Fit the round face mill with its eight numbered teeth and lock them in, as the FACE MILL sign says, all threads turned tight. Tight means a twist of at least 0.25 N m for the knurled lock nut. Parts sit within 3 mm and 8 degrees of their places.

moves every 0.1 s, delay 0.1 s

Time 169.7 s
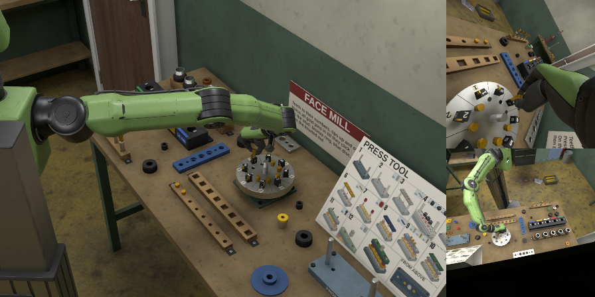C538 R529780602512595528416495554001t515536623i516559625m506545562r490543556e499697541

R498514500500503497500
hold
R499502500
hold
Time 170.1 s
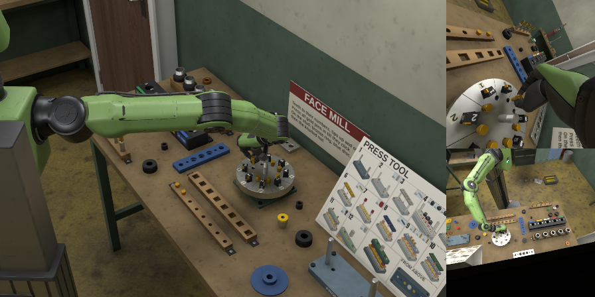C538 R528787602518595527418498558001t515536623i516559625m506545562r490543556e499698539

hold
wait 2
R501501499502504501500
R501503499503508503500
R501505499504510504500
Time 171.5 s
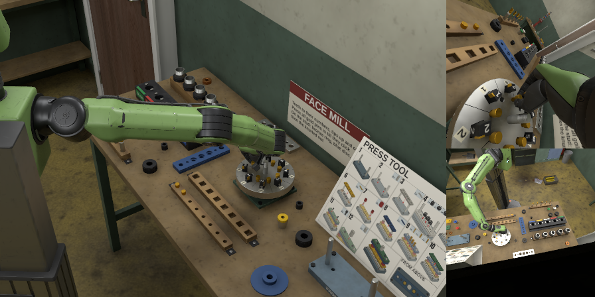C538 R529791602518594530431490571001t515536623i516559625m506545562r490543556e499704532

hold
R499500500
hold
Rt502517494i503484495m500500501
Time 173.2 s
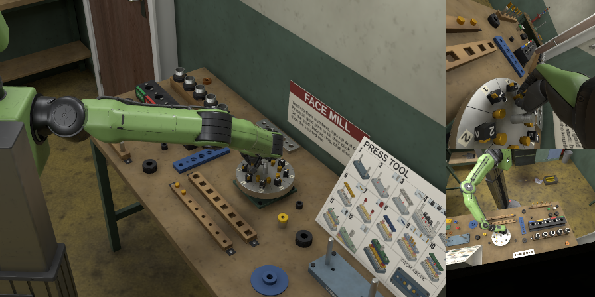C538 R529793602520593530434490574001t513537623i517561626m506545563r490543556e499705531

Rt499498500i499503500
R499499500
R500493500499497501500t500499500
R500485500499494503500i500500499
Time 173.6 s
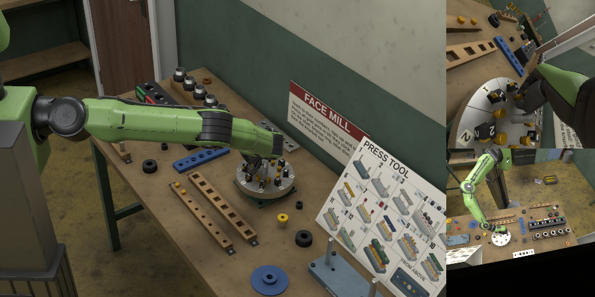C538 R529793602520593530434490574004t513535623i516564626m506545563r490543556e499705531

R501475501499492505500t501498500i500499500m500500502r500499502
R501469504500492506500t501495501i499502500m500501504r500499505
R500476517501503505500t502495501m500500505r500499505
R498489531502516504500t501496501m500500504r500499505
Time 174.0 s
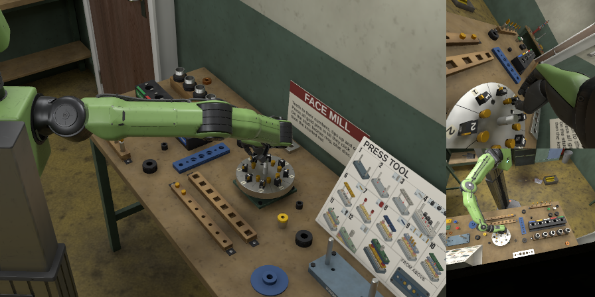C538 R529783603510595531427486567009t513531623i516565626m506545566r490542559e499701535

R494506536502524501500t501498501m500498505r500499505
R490517532502526498500m500498504r500498504
R489519524502525495500t501499500m500499504r500499503
R489516518502523494500
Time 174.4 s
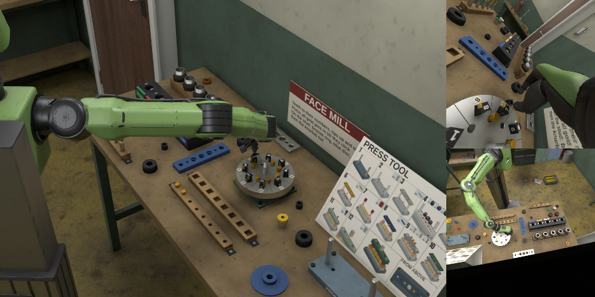C538 R526786617520594528453483587011t515528625i515566626m506543572r490540565e499701535

R489512513502521493500
R489509509503520493500m500501501
R488505505503520493500
R487502500503520493500
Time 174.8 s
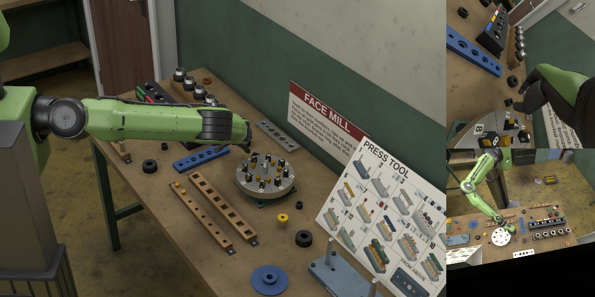C538 R523790621535591524477484596012t515528624i515566626m506543573r490540566e499704532

R485497496502521493500m500500501
R483494491503522493500
R479490486504525494500
R475487480505527496500
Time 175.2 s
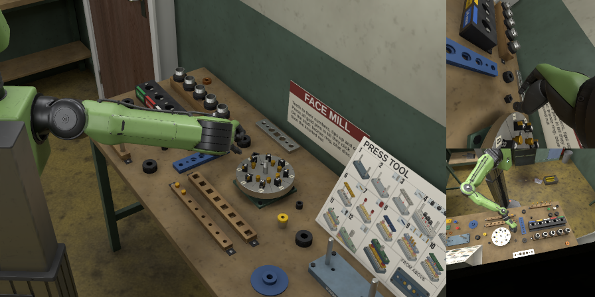C538 R517789620549586514505481598012t515528624i515566626m506543574r490540566e499709529

R470484476505526499500
R465483475506525502500
R462484472507526506500
R459486468508527509500
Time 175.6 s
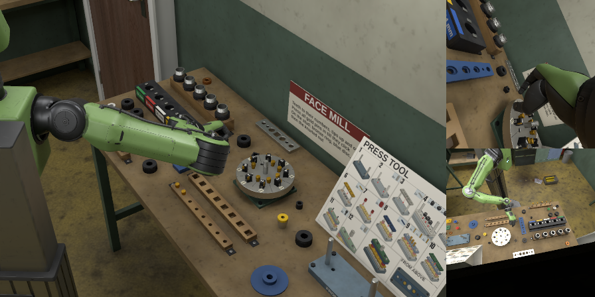C538 R505783610553585501540474588012t515528624i515566626m506543574r490540566e496720524

R459490465508527511500
R460495465506526512500
R461504464504524514500
R464514466502522514500
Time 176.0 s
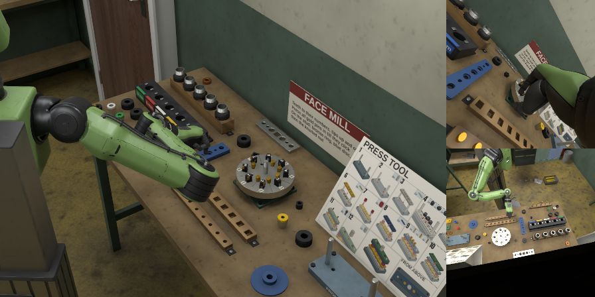C538 R487778596538592494574474562012t515528624i515566626m506543574r490540566e489737519

R474527473500520514500
R485538483497517512500
R493538491496512510500
R497530497497507506500
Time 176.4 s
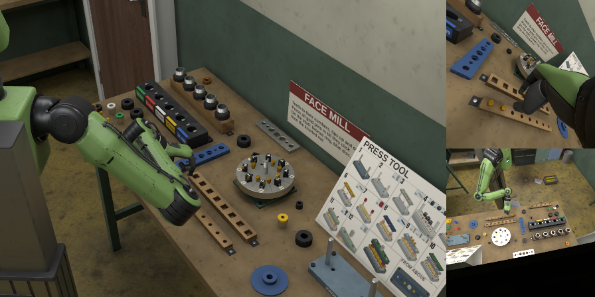C538 R474791584514598486593492536012t515528624i515566626m506543574r490540566e477753515

R499521500499504504500
R499514500
R499507500500500501500
hold
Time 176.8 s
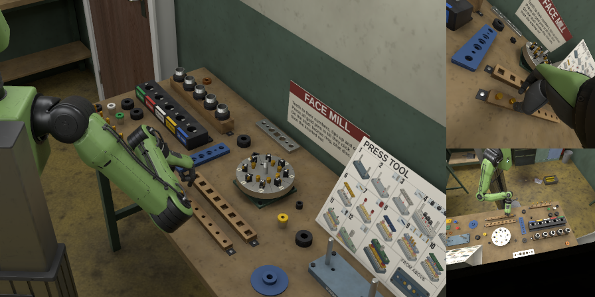C538 R473799584508598484595497531012t515528624i515566626m506543574r490540566e471758514

hold
hold
R500504500500498500500
R500508500500496501500
R500510500500496501500
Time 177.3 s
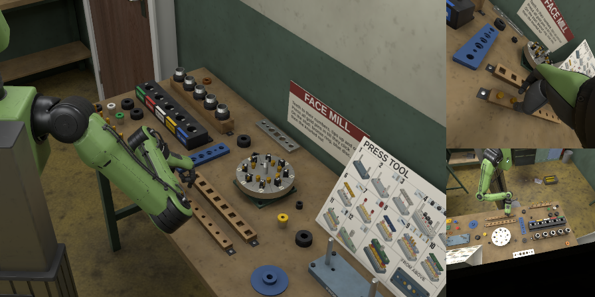C538 R473800584508598484594498533012t515528624i515566626m506543574r490540566e471759513

R500510500500496501500t500504500i500495500
R499508500500497501500
R499506500t500504500i500494500
R500503500t500504500i501494500
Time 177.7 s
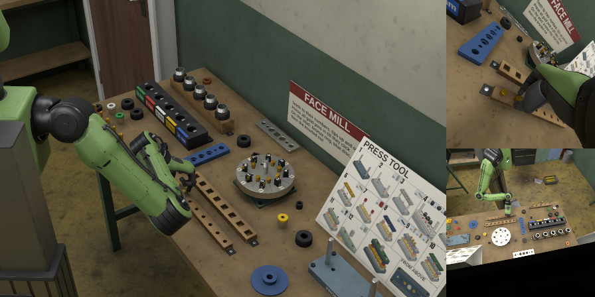C538 R473804584507598484593500538006t515531624i515562626m506543574r490540566e471758511

Rt500504500i501494500
Rt500502500i501496499
Rt500507498i501492497m500500498r500500499
Rm500500497r500500497
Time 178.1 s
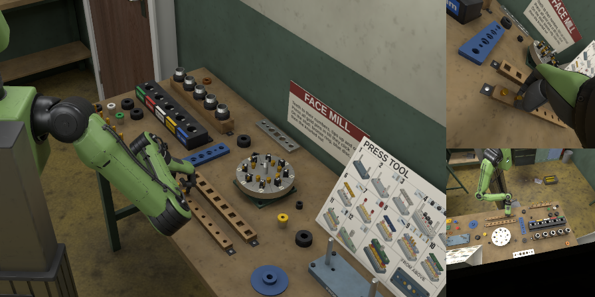C538 R473804584507598484593500538004t515532625i516559626m506543574r490540566e471758511

Rm500500497
Rt501506498i501491497m500500497r500500497
Rt502507498i502490497m500500497r500500497
Rt502508497i502489496m500500497r500500497
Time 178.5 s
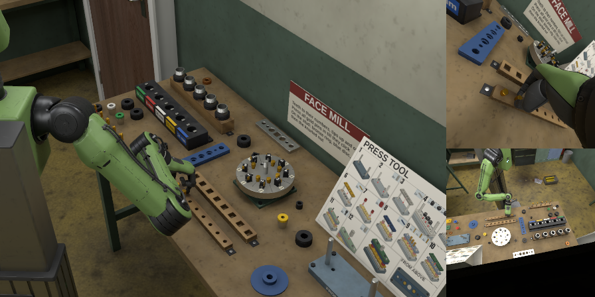C538 R473804584507598484593499538002t515534624i516559626m506544571r490540562e471758511

Rt501509497i502488496m500500497r500501497
Rt501510497i502487495m500500497
Rt501511497i502486495m500500497r500501498
Rt501512496i502485494m500500497r500501498
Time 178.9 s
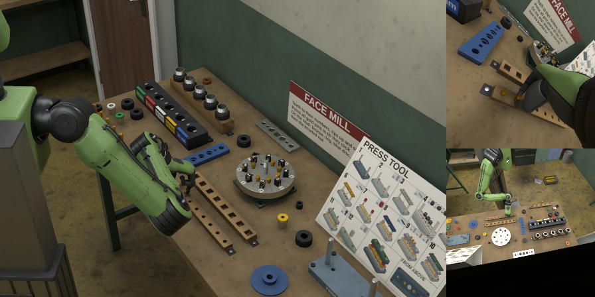C538 R474804584507598484593499538002t515534624i516558625m507544567r490541559e471758511

Rt501510497i502489496
Rt501506498i501494498m500501498r500501498
R499496500r500501499e500496500
R499490500e500491500
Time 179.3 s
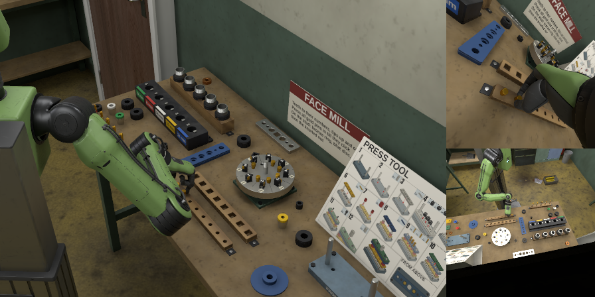C538 R473804584507598484593500538003t515533624i516557625m507545564r490543556e471758511

R500488500r500500501e500488500
R500492500e499491500
Re499496500
hold
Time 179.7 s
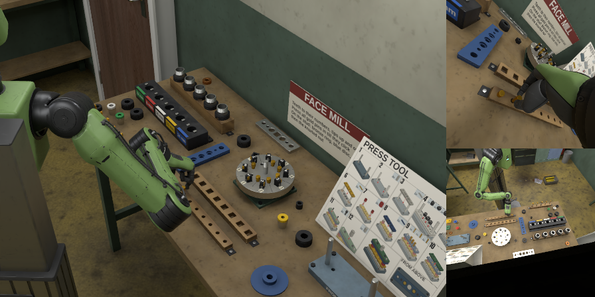C538 R473800584507598484593499538003t515533624i516558625m507545564r490543557e471754511

hold
hold
R499493500500499499500
R499484500500499498500
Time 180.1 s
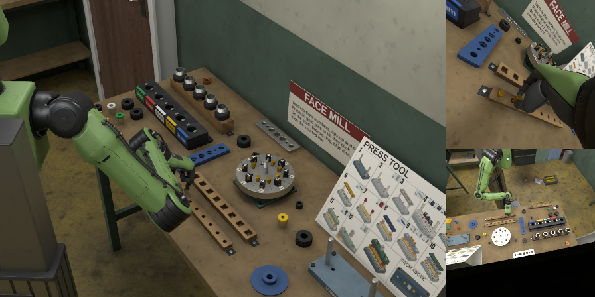C538 R473801584507598484593500538003t515533624i516558625m507545564r490543557e471754511

R500475501501499496500
R502469502501497494500
R509463507502490491500
R517462514503484487500
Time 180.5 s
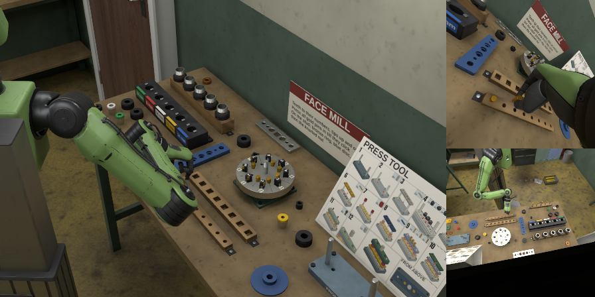C538 R474789584515598486591492542003t515533624i516558625m507545564r490543557e474751513

R527471522503480486500
R535483528501479486500
R540495531498479487500
R542502531497480489500t501508498i501492497
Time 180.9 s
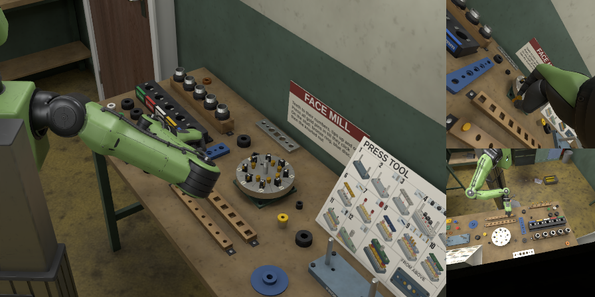C538 R487779594537593496571474565003t515533624i516558625m507545564r490543557e489731517

R542508529496482492500t501510498i502490497r500500499
R541511527496483495500t501512497i502489496
R539514526497481500500t501513496i502488496
R537516527497479503500t502514495i502486495m500500499e508459524
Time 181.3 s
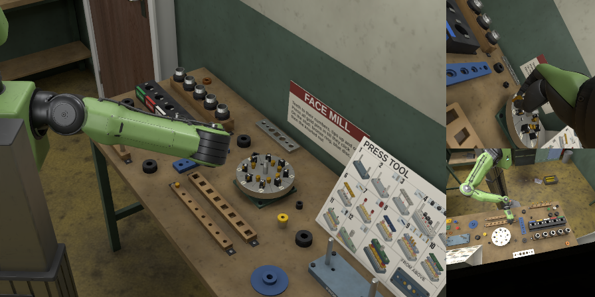C538 R505782607547588502549472583003t515533624i516557625m507545564r490543556e497713524

R531515526497479507500t502515495i502485494e502479515
R527512520498481509500e501490508
R523508513498483509500
R520505508498484509500
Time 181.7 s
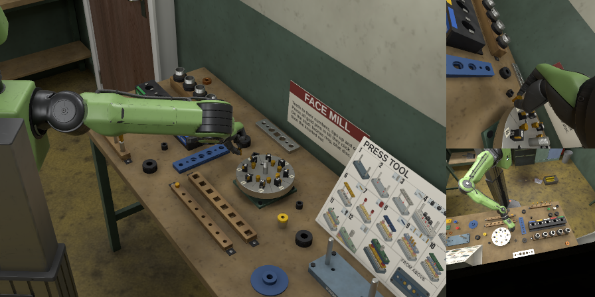C538 R517788616538592509528479594002t515534624i516557625m507545563r490543556e499699532

R518501505498485509500
R516497502498485510500
R515493498497486510500
R515489494496486510500
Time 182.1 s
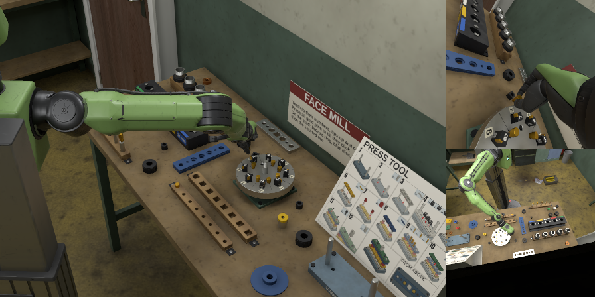C538 R525788618521597513506485599002t515534624i516557625m507545563r490543556e499697535

R516485491496486509500
R517482487495485508500
R517483481492485505500
R516488477490486502500
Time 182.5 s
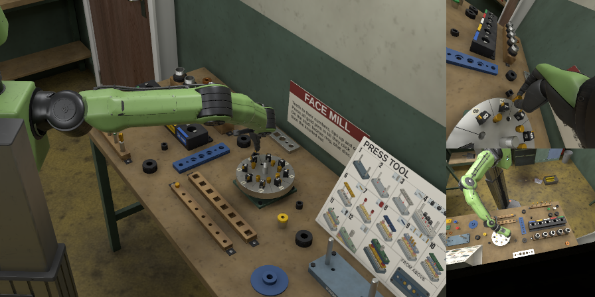C538 R532782613507599509487492599002t515534624i516557625m507545563r490543556e499693539

R510501485493493498500
R503513495497502494500
R500517499500505494500t501512496i502487495
R499513499500505495500t502511497i502489496
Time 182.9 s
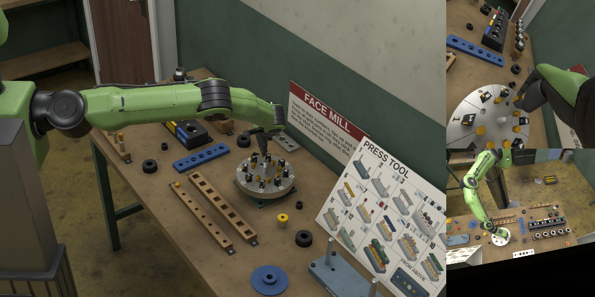C538 R536784608511599502481500598002t515534624i516557625m507545563r490543556e499692543

R499507500t501506498i501494498
Rm500500501
hold
Rr500500501
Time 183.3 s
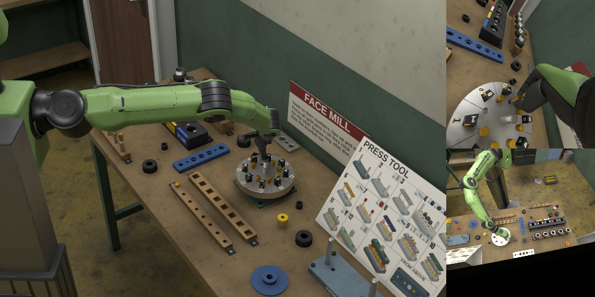C538 R536786607514599501484501599003t515533624i516558625m507545563r490543556e499692542

R500500500
hold
R500502500502502500500
R499506499505506500500
R499508499505508500500
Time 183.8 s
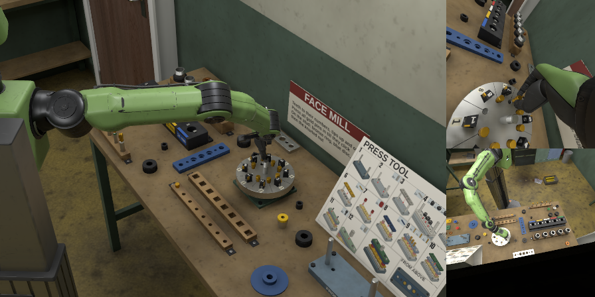C538 R536786607514599502485500599003t515533624i516558625m507545564r490543557e499692541

R499507499503507499500
R499506500501505499500
R499505500500505499500
R500504500500505499500
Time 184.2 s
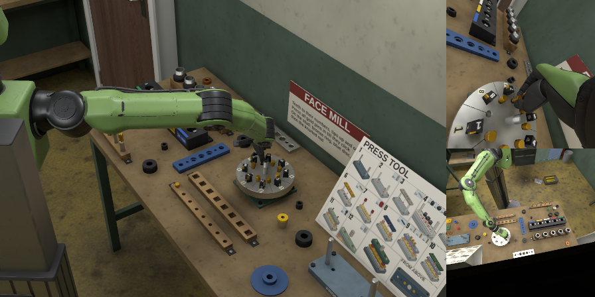C538 R536790607515599505496495600003t515533624i516558625m507545564r490543557e499695537

R500503500501504500500
R500502500501503500500
hold
hold
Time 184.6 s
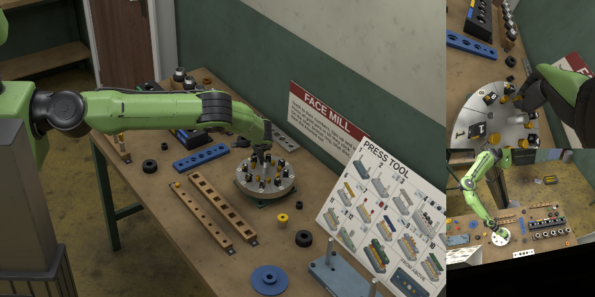C538 R536791607516599505501494600003t515533624i516558625m507545564r490543557e499696537

hold
hold
R499503499501503499500t502510498i502490497m500500501
R499507499501506497500t502513496i502487495r500500499
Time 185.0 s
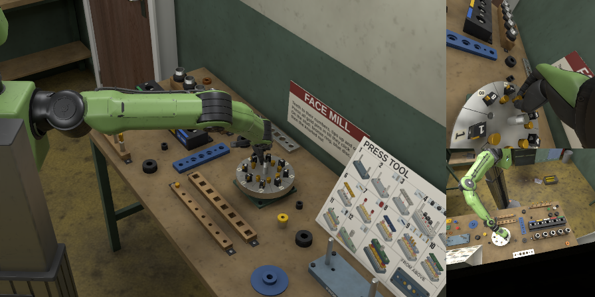C538 R536791607516599505502494600003t515533624i516558625m507545564r490543557e499696537

R499508498502507497500t502515496i502485495m500500499
R499507498503506498500t502518494i503482493
R500506498t503521492i504479491
R500504498502501500500t504523491i505476489
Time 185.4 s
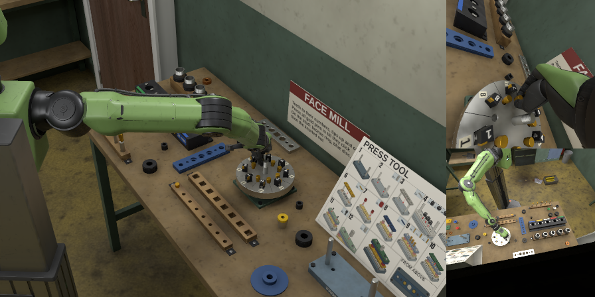C538 R536793607520598507510491599002t515534624i516557625m507545563r490543556e499698534

Rt504526489i505474487
Rt505528488i506471485
hold
hold
R500502500499500500500t502515495i502485494
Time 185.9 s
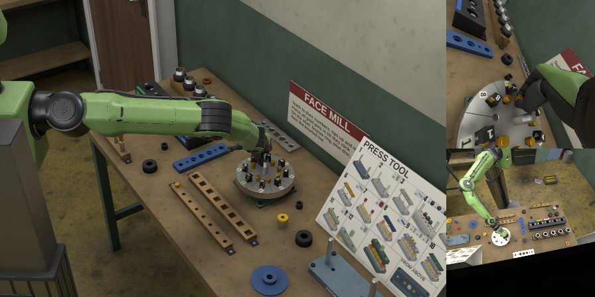C538 R536793607521598508510489599001t514535624i516557625m507545563r490543556e499699533

R500501501t500500499i501500500
R500501501499499501500t500499500i500501500
Rt500498500i500503500
R500500500t500498500i499503500
